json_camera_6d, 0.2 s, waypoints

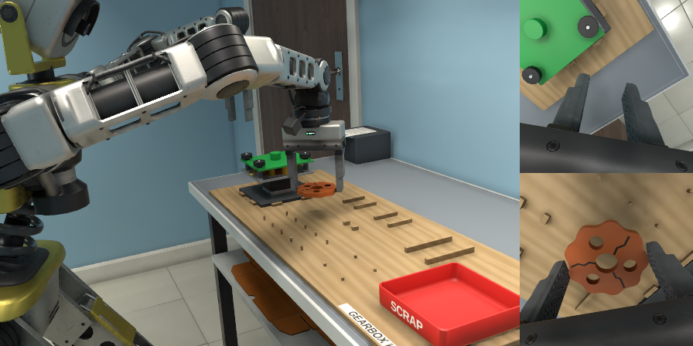R 110 22 1023, 9 96 27, -94 -1 33, 78. L -45 -132 1216, 8 96 27, -87 -7 50, 34. Base. Camera 378, -8 -96 -27
{"right": {"position": [0.110, 0.022, 1.023], "rotation": [-0.316, 0.282, -0.906, -0.945, -0.006, 0.327], "gripper": 0.078}, "left": {"position": [-0.045, -0.132, 1.216], "rotation": [-0.493, 0.276, -0.825, -0.866, -0.067, 0.495], "gripper": 0.034}, "base": [0.000, 0.000, 0.000]}

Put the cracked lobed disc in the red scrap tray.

{"right": {"position": [0.139, 0.034, 0.930], "rotation": [-0.317, 0.280, -0.906, -0.945, -0.010, 0.327], "gripper": 0.069}, "left": {"position": [-0.045, -0.132, 1.215], "rotation": [-0.499, 0.274, -0.822, -0.863, -0.072, 0.499], "gripper": 0.034}, "base": [0.000, 0.000, 0.000]}
